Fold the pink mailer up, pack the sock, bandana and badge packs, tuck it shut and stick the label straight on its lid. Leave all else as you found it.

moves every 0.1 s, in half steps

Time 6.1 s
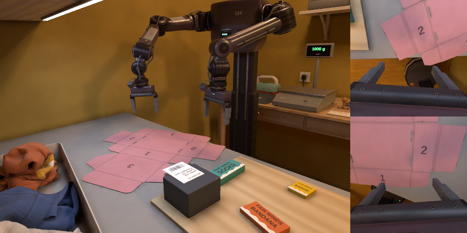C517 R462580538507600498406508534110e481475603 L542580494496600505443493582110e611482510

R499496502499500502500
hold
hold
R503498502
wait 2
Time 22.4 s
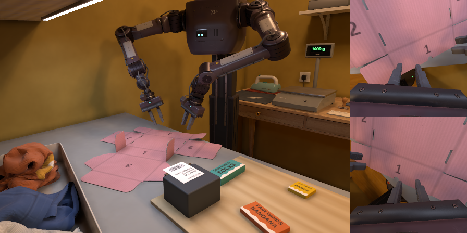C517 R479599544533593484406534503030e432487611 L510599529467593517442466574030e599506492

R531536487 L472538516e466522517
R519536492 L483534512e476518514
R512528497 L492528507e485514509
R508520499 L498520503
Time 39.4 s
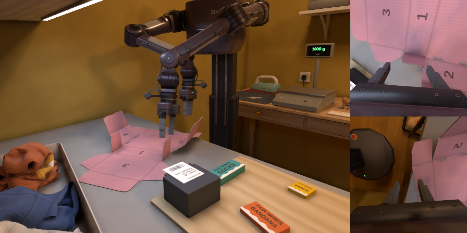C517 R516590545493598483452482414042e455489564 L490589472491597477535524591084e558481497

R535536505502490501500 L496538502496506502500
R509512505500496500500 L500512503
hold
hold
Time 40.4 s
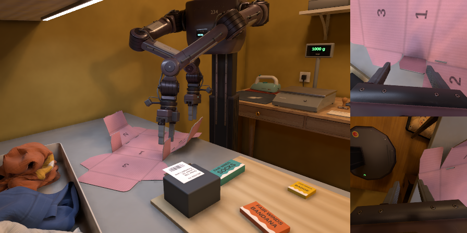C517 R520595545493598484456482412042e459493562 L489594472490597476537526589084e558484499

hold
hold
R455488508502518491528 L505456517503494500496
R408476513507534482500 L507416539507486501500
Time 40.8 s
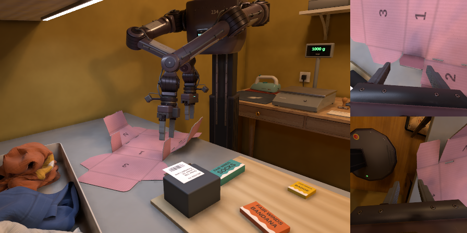C517 R514593546496599486447486416042e454491566 L490587473490597477534525591084e559482497

R391470518506540479500 L512426571516466502500
R391472521503542480500e416452627 L523454603523448503500
R391480521504548483500e436456625 L533470613526440506500
R393486522507554485510 L542478611526436506500
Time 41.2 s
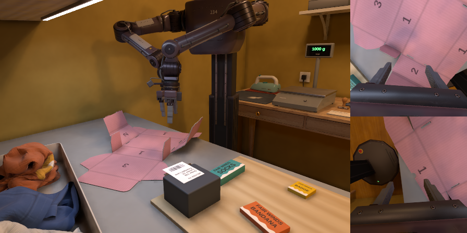C517 R489588550507599489420498439077e435481593 L495578495493599490495509599080e566478492

R396494524507560488500 L553490604523434506500
R395502526507566491500 L561502597519434508500e552536483
R395508532507568491500 L570516589515436510500e558538485
R398512531507568491500 L575524583511436509500e564542487
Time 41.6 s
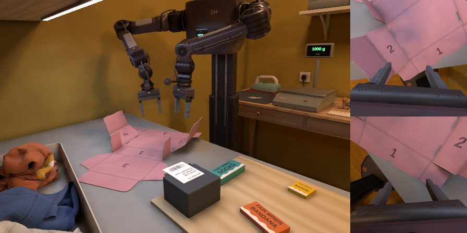C517 R465589556510599490401509486080e431478616 L508579516489599499447495585080e578486488

R404524528509562492500 L577532577509436507500e561548495
R413540523509554492500 L574542567509440507500e558550501
R443556513506536492500 L560566543512456504500e553550507
R473566504504516495500 L545586518514472501500e544548512
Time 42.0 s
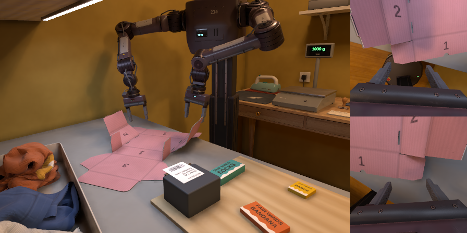C517 R449599560514599492403515521080e431480622 L522592528485599502419487558080e591497488

R492564501 L527582504510486500500e528538512
R500552500500500500500 L513566500504496501500e508530512
R503526502 L504556501e498524512
R503506502 L503548502e494520511
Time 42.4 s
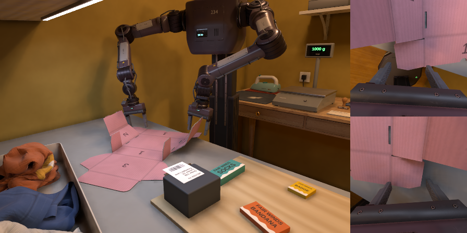C517 R448608560514599492404515522080e432485617 L525607528485599504417485554080e594504491

L502526501500500500500
L502508501
hold
hold
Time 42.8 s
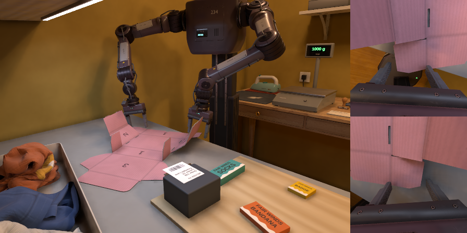C517 R448608560514599492404515522080e432485616 L525609528485599505417485554080e594506492

R511500496 L492496504
R520498491 L482494506
R520496491 L483494505
R515494494498500499490 L490494503502500501490
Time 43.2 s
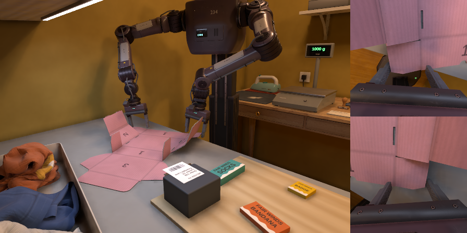C517 R450608559514599492404515522080e432485615 L521608529485599505417485554080e591506493

R511482496497500498500 L497482500500500503500
R510466497497500495472 L499466502499500507472
R509454495493500492500 L495458503500500510500
R516452490490500490474 L488454506502498514460
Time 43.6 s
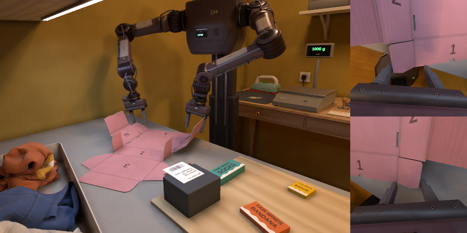C517 R452601558518598489404520522046e431482620 L520601529480598505418480553063e594504491

R530456485490500490500 L473456509502498514500e505484491
R541460481492502491494e498486509 L462462513500498513478e485488496
R549472477490502490500 L454472519500498513500
R552486477490502490496 L451486523502498514496
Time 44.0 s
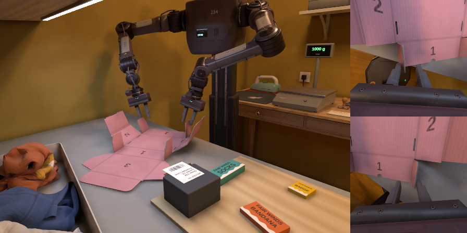C517 R460594553525595481407529521030e431480623 L511594532470595505419472552030e593502490

R552502480492502491500 L451502523502500514500
R551514482492500491500 L457516519500500513500
R547526483 L461526517e469518516
R541534484 L465534515e462518518
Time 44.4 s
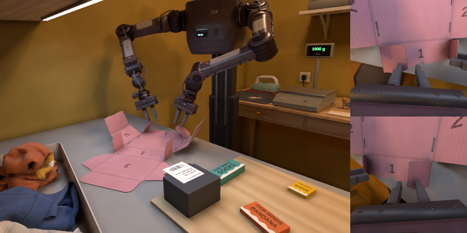C517 R471598549530593477408534520030e432484620 L501598536463593505421466551030e588506493

R530538488 L473536512e469518519
R521538493 L483536509e478518518
R514530496 L492530507e484514513
R508520499 L496520505
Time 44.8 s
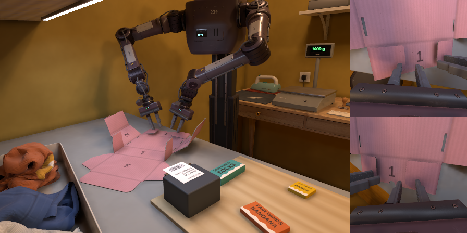C517 R474606547529593478408534520030e433489613 L497606538463593505421466551030e582510497

R504510501 L500512503
R504498501 L499502502
R508464499 L495464503
R512426497e492464519 L490420503502500501520e497470482
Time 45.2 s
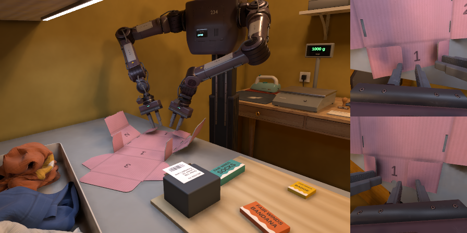C517 R475601547529593478408534520030e433488614 L496600538464593505421466551030e582510497

R517412501499490504500e492458517 L491406480498510496500
R525420507498476512512e495468506 L492418450493522489500
R528446512499460520500e496476486 L491436418490532484500
R530468517497448526500e499486469 L491452393488542480500
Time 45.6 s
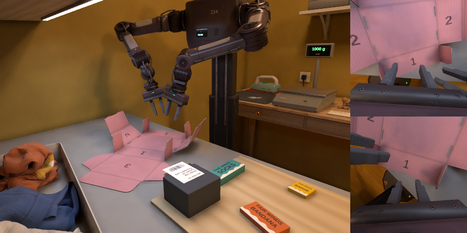C517 R480586549523596482403523498030e431480616 L493584525473596506430477568050e578497492

R538482513496440525500e501490454 L493464384488552480500
R549490506495438522500e502494440 L494470385485560483534
R562496496493436518500 L497476392486568489500
R572500491492436514500 L500482400488572496500
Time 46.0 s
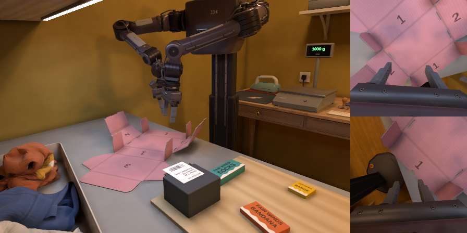C517 R490584550516598487410509457042e432479604 L491579502486599505462490592078e571484491

R577504487492436514500 L502490402487572497500
R581508485492438519500 L499500405481570495500
R588516486492448527500e565524368 L494524411468566495500
R591524488491460534500e590546362 L491550421458558495500
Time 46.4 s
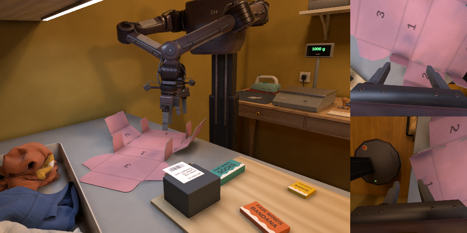C517 R510588546504599485442490419042e441483580 L490582479491599493520509598084e564478493

R580536490495470529500e595566397 L493568441460542496500
R563544492499478520500e582560432 L494572462468528498500
R532530498 L497546485483514499500
R509508502500498503500 L498516499
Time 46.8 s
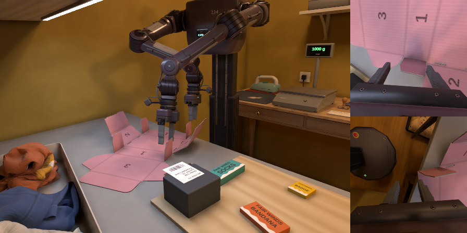C517 R521595544493599484455483412042e458495564 L489593471490597477537525589084e557485499

hold
hold
hold
hold
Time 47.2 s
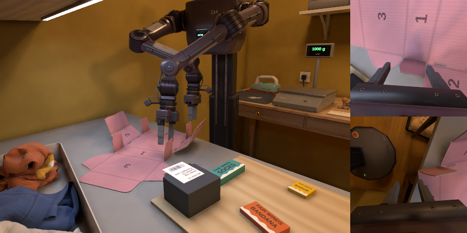C517 R520595544493599484455483412042e458495563 L489594471490597476537526589084e557485499

hold
L505500504
hold
hold
hold
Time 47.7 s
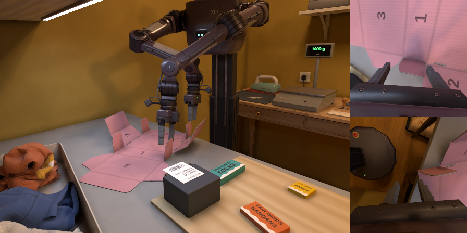C517 R520595544493599484455483412042e458495563 L489594471490597476537526589084e557485499

R512500497 L510498497500502500500
R519504492 L517504495
R513528487 L514536498e503536510
R501548483 L507566503e493564528
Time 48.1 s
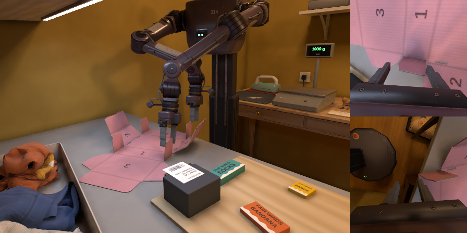C517 R523598543493599484455483412042e461497562 L491598470490597476538526589084e559488499

R494536485 L505550509
R495510491 L503514510
R498498496
R498496496 L505496504
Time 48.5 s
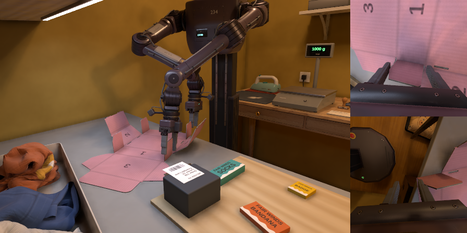C517 R521602540493599484455483412042e461499562 L491604472490597476538526589084e558493501

R496492492496500502500
R496488489492500504500
R492482484487498507500
R489478478481496511500
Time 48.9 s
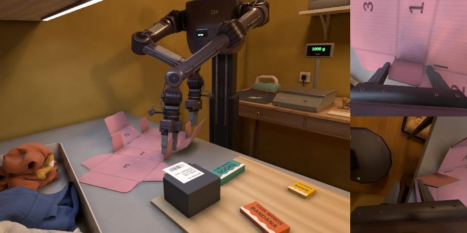C517 R520600538491597479457477413042e461497562 L491604471490597476538526589084e558493501

R487476472477494513500
R485476465474494513500
R481480457473496514500e506484487
R478486454473496514500e508484486
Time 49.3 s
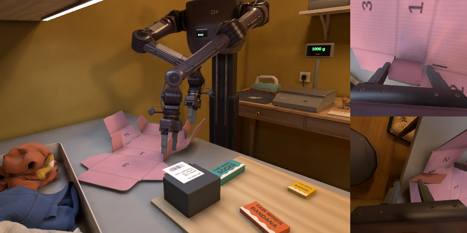C517 R517595531483591461463458417042e462495560 L491604471489596476538527589084e558493501

R476492453476496514500e507486488
R476494453476496514492e511486486
R476496453476496514500
R474496456474498513500
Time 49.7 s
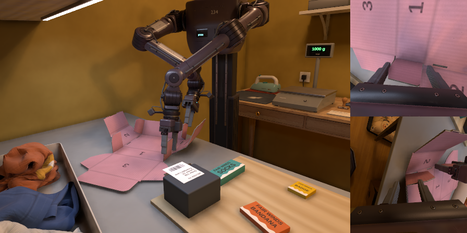C517 R513594522477582447470442424042e464492557 L491604471489596476538527589084e558493501

R474498462478498511500
R477502471484500508500
R485504483491500505500
hold
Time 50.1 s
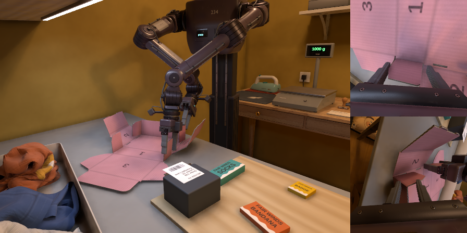C517 R508594515472571435475430433034e467491555 L491604471489596476538527589084e559493501

hold
hold
hold
hold
L499502507
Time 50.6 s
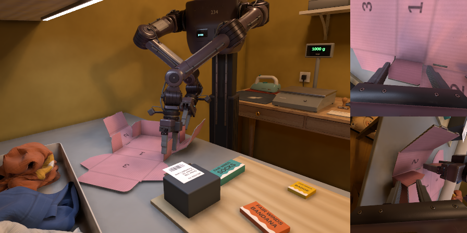C517 R508594515472571435476430433034e467491555 L491604471489596476538527589084e559493501

L498500509
L503490515
L510478526
L514472534500500500500
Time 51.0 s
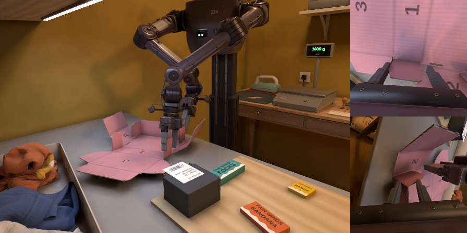C517 R508594515472571435476430433034e467491555 L492601473490596476538527589084e560491499

L516470538
L518470542504500498500
L519470546511500496500
L520476549516500492500
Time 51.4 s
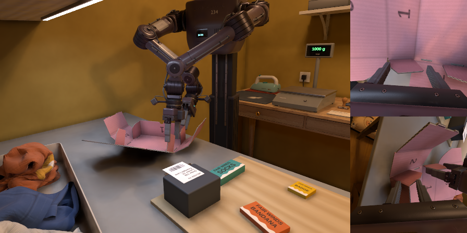C517 R508594515472571436476430433034e467491555 L495594481491597479537522590084e564487495

L520480549520500491481
L518486542520502491500
L515492535519502492500
L517498534518500494500
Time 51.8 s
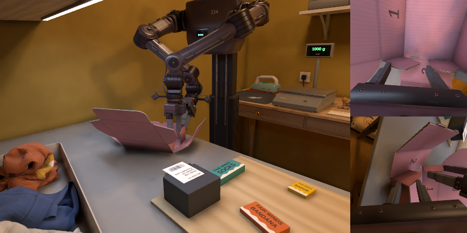C517 R508594515472571436476430433034e467491555 L498590488496600491538510592073e565485494

L518504538516500492500
L518510538513500493500e493506505
L517514534512500494500e493506505
L514518527
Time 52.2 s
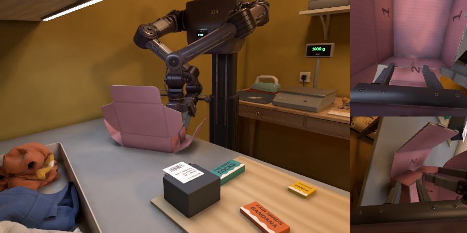C517 R508594515472571435476430433034e467490555 L501591494499600498538502592065e565484493

L513520523505500497492
L509518515504500498500
hold
R500498497
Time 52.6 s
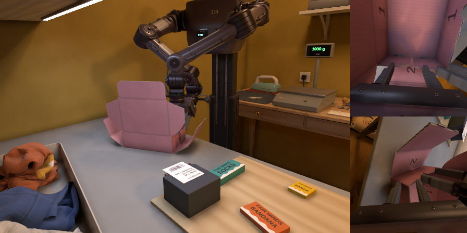C517 R508594515472571435476430433034e467490555 L501592496499600499538501592063e566485493

hold
hold
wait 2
R512466527507500498500
R514430550515500494506e444512545
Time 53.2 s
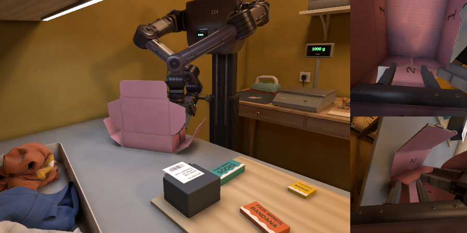C517 R509591517472573437475431432034e464491557 L501592497499600499538501592057e566485493

R478422544519500489500
R438428530523500487500
R413438523523498487500
R403452522522498489518
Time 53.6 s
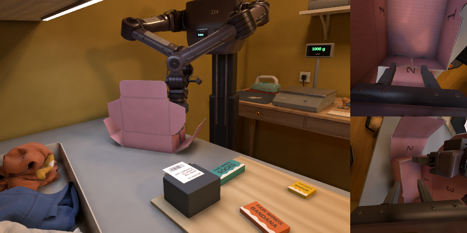C517 R498575524479584449470445422040e446477571 L501592497499600500538501592057e566485493

R396464524517500491500
R393474525515504491500e442464627
R390482525512514484500e454488635
R389486527507526478500e469494629
